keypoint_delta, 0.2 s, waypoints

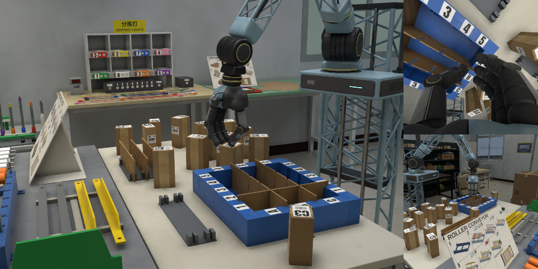R 74 350 1317, -8 99 6, -80 -10 59, 14, tips 0 -19 176, 30 17 178, 0 18 178, -30 17 178. Camera 548, 0 25 97, 100 2 0

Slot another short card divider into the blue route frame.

R455500550496500503499501490t500500500i500500500m500500500r500500500
